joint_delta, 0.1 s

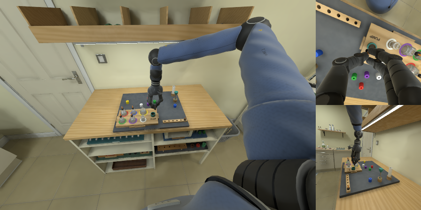R joints 112 41 -117 109 -70 16 64, 716 -221 131, -7 8 -99, -4 100 8, 0, tips 0 -10 175, 15 8 178, -15 4 176. Torso joints 712. Base. Head -20 41. Camera 136 -36 675, 70 -26 -66, -34 -94 0

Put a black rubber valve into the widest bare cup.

R495453509461507515513501t500504498i500494498m500499500 T499 B500500500
